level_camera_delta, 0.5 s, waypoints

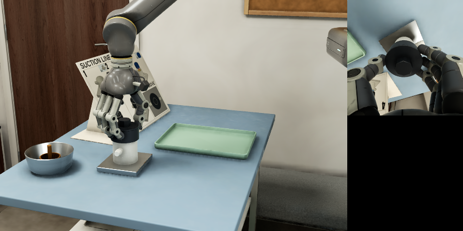R -141 424 1213, 0 100 0, -73 0 -69, 75, tips 0 -53 175, 30 35 177, 0 45 178, -30 35 177. Base. Camera 1394, 0 31 95, 100 -1 0

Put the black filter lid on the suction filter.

R500503504501625500486t500526496i500489498m500479496r500487497 B500500500
